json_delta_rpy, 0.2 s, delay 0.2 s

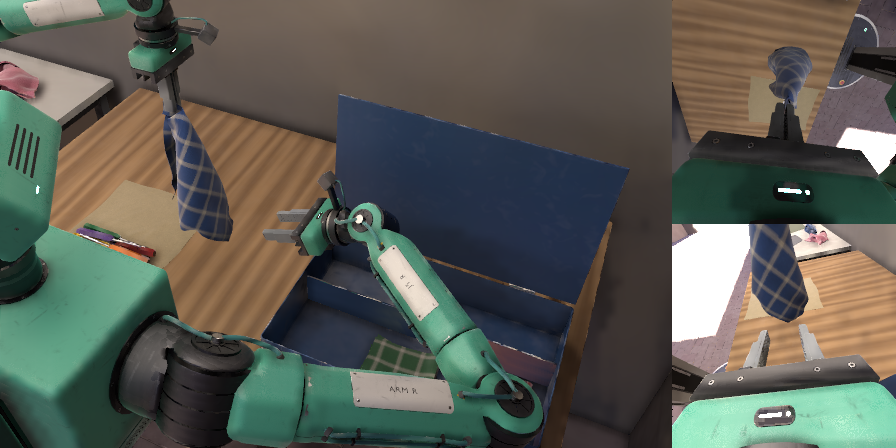R 496 -105 197, 0 93 -37, 100 0 1, 44. L 505 97 405, 0 -1 -100, -100 -1 0, 3. Base. Camera -251 -576 1041, 65 31 -69, 43 -90 1

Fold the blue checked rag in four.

{"left": {"position": {"x": -0.1, "y": 0.3, "z": 0.5}, "rotation": {"roll": 0.0, "pitch": 0.1, "yaw": 4.4}, "grip": 0.05}}
